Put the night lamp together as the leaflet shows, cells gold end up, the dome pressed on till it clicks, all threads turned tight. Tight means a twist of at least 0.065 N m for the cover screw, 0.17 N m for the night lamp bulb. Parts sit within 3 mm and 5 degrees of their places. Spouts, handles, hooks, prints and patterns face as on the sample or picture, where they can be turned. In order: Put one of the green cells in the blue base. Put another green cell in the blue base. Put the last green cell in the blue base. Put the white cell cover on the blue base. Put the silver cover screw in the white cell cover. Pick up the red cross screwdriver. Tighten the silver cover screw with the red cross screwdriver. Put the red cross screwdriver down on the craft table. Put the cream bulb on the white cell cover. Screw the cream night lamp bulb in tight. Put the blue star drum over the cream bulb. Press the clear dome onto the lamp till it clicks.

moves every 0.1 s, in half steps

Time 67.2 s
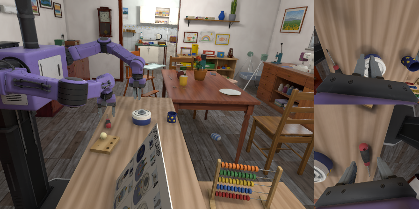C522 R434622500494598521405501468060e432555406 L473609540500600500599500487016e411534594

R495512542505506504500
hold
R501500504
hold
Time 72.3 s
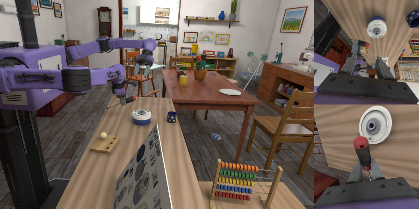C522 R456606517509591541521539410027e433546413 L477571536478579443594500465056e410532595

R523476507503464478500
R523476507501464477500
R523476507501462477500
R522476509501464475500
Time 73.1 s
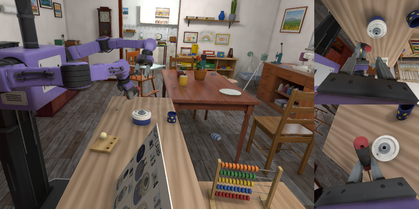C522 R465598520515587548569525432027e433542414 L477571536478579443594500465056e410532595

R522476509499464475500
R522476509499466475500
R522476509499466475500
R523476507498466474500
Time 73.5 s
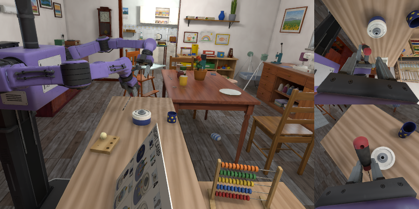C522 R469594522518584551586512450027e433541414 L477571536478579443594500465056e410532595

R523478507498468474500
R519480506499472477500
R511486504500482485500
R506492502500492494500
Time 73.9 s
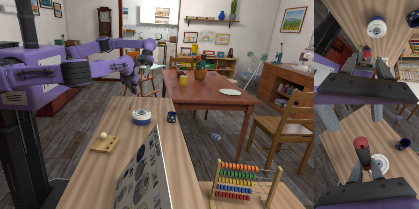C522 R472591523520582553593500464027e433540415 L477571536478579443594500465056e410532595

hold
hold
hold
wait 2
L495512490498500499492
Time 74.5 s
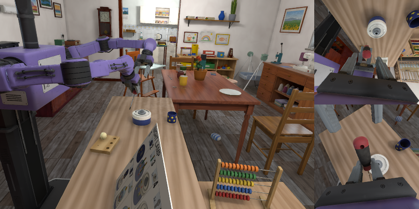C522 R472591523520582553593500464027e433540415 L477571536478579443594500465056e410532595

L491526481
L489538474500500500500
L489542469
L489542469
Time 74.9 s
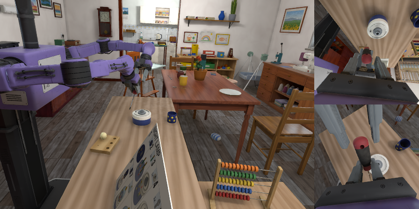C522 R472591523520582553593500464027e433540415 L475578531478579443594500465048e410534595

L489542469
L489538474
L491532476
L494520486
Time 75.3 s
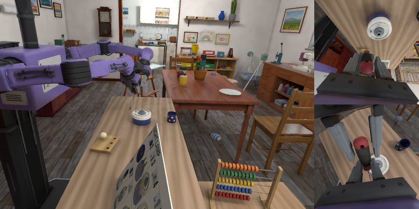C522 R472591523520582553593500464027e433540415 L473584526478579443594500465048e410537595

L496508492
hold
hold
L500498500500500500460
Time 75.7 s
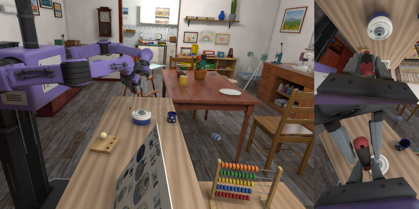C522 R472591523520582553593500464027e433540415 L473585526478579443594500465048e410537595

L500500500500500500460
L500500500500500500460
L500500500500500500490
L500500500500500500490
L500500500500500500490
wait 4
R498498499500498500523
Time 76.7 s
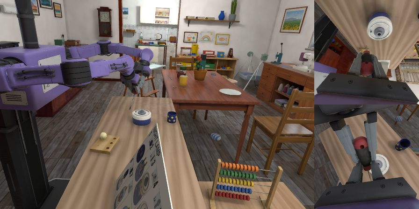C522 R472591523520582553593500464027e433540415 L473585526478579443594500465031e410537595

hold
hold
hold
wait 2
R494478486
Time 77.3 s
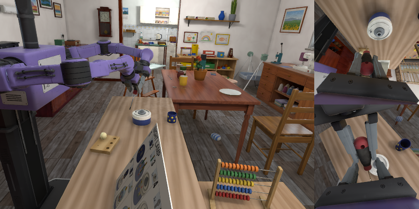C522 R472591523520582553594500465050e433540415 L473585526478579443594500465031e410537595

R491458468
R504446440
R522456417 L499496497503500499500
R545472401 L500494494512500495500
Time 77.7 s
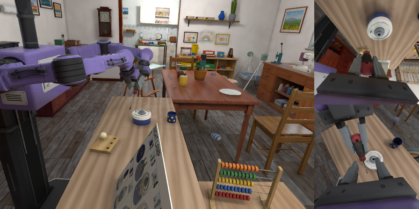C522 R474582512520582553594500465050e431536406 L473585526479580443594500465031e410537595

R560488395 L500490487524498491500
R566498395 L500484481533498487500
R563500398 L500482481538498487500
R553500416 L500482481540498487500
